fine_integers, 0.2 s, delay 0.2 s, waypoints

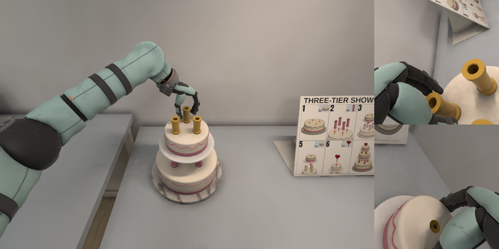R 418 -701 56, 0 0 -100, 26 -97 -1, 81, tips 13 -12 102, 18 91 104, 3 83 105. L 658 -2 254, -7 -2 -100, -55 83 2, 36, tips 13 -15 105, 17 -63 106, 3 -63 105. Base. Head 0 25. Camera 211 -2 566, 78 0 -63, 0 -100 0
41773,-70143,5618,-31093,-4115,60,8060,1308,-1185,10199,1784,9073,10361,340,8310,10510,65834,-174,25369,8823,-29355,4,3602,1250,-1466,10467,1743,-6349,10561,303,-6308,10492,0,0,0,17,4369

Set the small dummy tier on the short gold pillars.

41797,-70047,9013,-31179,-4154,63,7118,1283,306,10494,1737,7749,10765,346,7650,10518,65760,-130,25411,8724,-29451,9,3640,1199,-1418,10432,1741,-6472,10530,307,-6366,10488,-2,-4,3,48,4390
